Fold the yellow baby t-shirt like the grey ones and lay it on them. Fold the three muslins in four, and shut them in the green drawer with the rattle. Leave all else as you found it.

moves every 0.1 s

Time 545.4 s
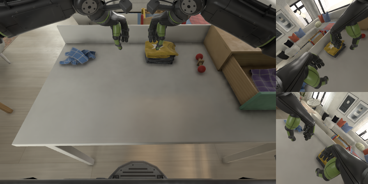C554 R520574368489599499466497594036t515521624i521572625m504572625r487573621l472575609e598543306 L487573368511599500467504406035t515478624i521428625m504428625r487428622l472425609e408532304 E500554

B507549499
B507546499
B507542499
B506538500
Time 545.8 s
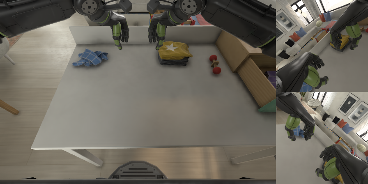C554 R520574368489599499466497594036t515521624i521572625m504572625r487573621l472575609e598543306 L487573368511599500467504406035t515478624i521428625m504428625r487428622l472425609e408532304 E500554

B505533500
B504529500
B504524499
B503519499
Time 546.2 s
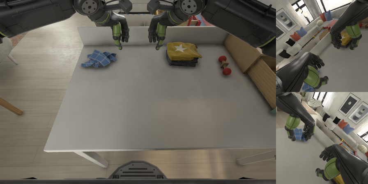C554 R520574368489599499466497594036t515521624i521572625m504572625r487573621l472575609e598543306 L487573368512599500467504406035t515478624i521428625m504428625r487428622l472425609e408532304 E500554

B502515500
B501510500
hold
B501501500
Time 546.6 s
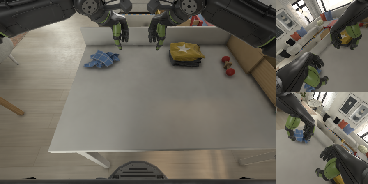C554 R520574368489599499466497594036t515521624i521572625m504572625r487573621l472575609e598543305 L487573368512599500467504406035t515478624i521428625m504428625r487428622l472425609e409532304 E500554

hold
B500502500
B500503500
B501504500
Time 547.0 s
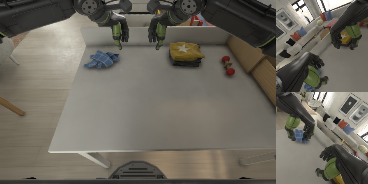C554 R520574368489599499466497594036t515521624i521572625m504572625r487573621l472575609e597543306 L487573368511599500467503406035t515478624i521428625m504428625r487428622l472425609e408532304 E500554

B501505500
B501506500
B501507500
B501507500
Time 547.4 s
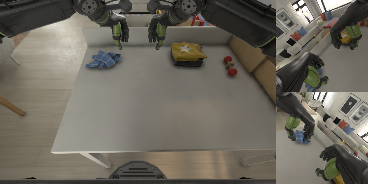C554 R520574368489599499466497594036t515521624i521572625m504572625r487573621l472575609e597543306 L487573368511599500467503406035t515478624i521428625m504428625r487428622l472425609e408532304 E500554

B501508500
B501508500
B501509500
B501509500
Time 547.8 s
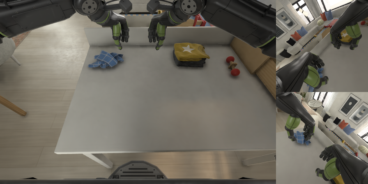C554 R520574368489599499466497594036t515521624i521572625m504572625r487573621l472575609e598543306 L487573368511599500467503406035t515478624i521428625m504428625r487428622l472425609e408532304 E500554

B502510500
B502510500
B502510499
B501510499
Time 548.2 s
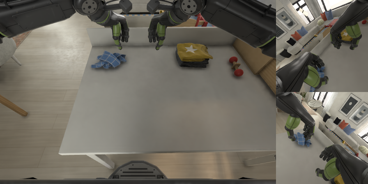C554 R520574368489599499466497594036t515521624i521572625m504572625r487573621l472575609e597543306 L487573368511599500467503406035t515478624i521428625m504428625r487428622l472425609e408532304 E500554

B501511500
B502511500
B502511500
B502510500
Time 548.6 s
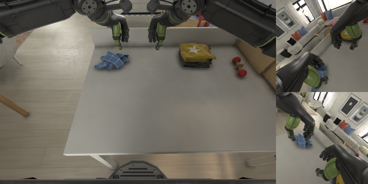C554 R520574368489599499466497594036t515521624i521572625m504572625r487573621l472575609e598543306 L487573368511599500467503406035t515478624i521428625m504428625r487428622l472425609e408532304 E500554

B501510500
B501510500
B501510500
B502509500
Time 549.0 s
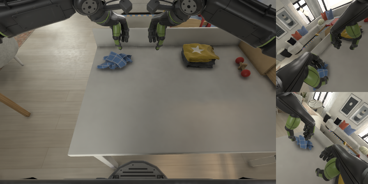C554 R520574368489599499466497594036t515521624i521572625m504572625r487573621l472575609e597543306 L487573368511599500467503406035t515478624i521428625m504428625r487428622l472425609e408532304 E500554

B502508500
B501508500
B501507500
B501507500
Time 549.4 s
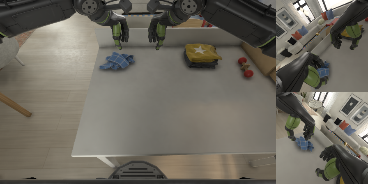C554 R520574368489599499466497594036t515521624i521572625m504572625r487573621l472575609e598543305 L487573368511599500467503406035t515478624i521428625m504428625r487428622l472425609e408532304 E500554

B501506500
B501505499
B501504500
B500503500
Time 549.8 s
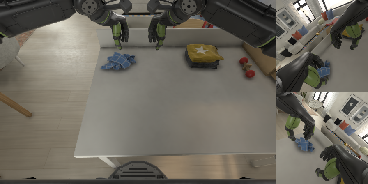C554 R520574368489599499466497594036t515521624i521572625m504572625r487573621l472575609e598543305 L487573368511599500467503406035t515478624i521428625m504428625r487428622l472425609e408532304 E500554

B500502500
hold
hold
hold
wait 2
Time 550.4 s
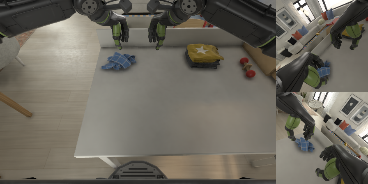C554 R520574368489599499466497594036t515521624i521572625m504572625r487573621l472575609e597543306 L487573368511599500467503406035t515478624i521428625m504428625r487428622l472425609e408532304 E500554

hold
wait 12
R497501505501501500500r500498500l500498500 L496499497501501500500t500505500i500495500m500495500r500495500l500495500
R493504512503501500500t500506499i499498499m500498499 L492499496501503500500
R488508519505502500500t500502500i500498500m500499500 L487500495502505500500
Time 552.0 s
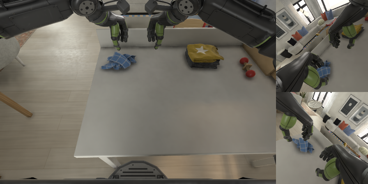C554 R519575371489599501467495594034t515523624i521572625m504571625r487571621l472573609e595544307 L485573368511599500465504406042t515482624i521425625m504424625r487424622l472421609e406533303 E500554

R485511524506503499500t501507499i500497500m500498500 L483501493502506500500m500499500
R484513526507503499500t501513497i500493499m500496499 L481501492502506500500
R485514525507503500500t500501500i499500500m500499500 L482501492503506500500
R487515524507503500500t499494502i500502501m500501501 L482501492503506500500
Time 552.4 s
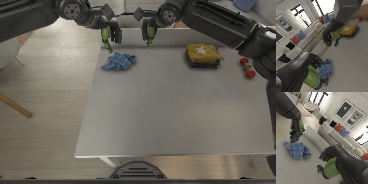C554 R513581383490599511471487595020t516532622i521567624m504568625r487571621l472573609e587547311 L478574365511599503457508410045t515483624i521424625m504423625r487423622l472420609e398535298 E500554

R488516523507503500500t499491502 L483502492502507500500
R488517521507503500500 L483503492502507500500
R488519521506503500500m500501500e479510506 L483503492503507501500
R488520520505502500500e479508505 L482504493503507501500
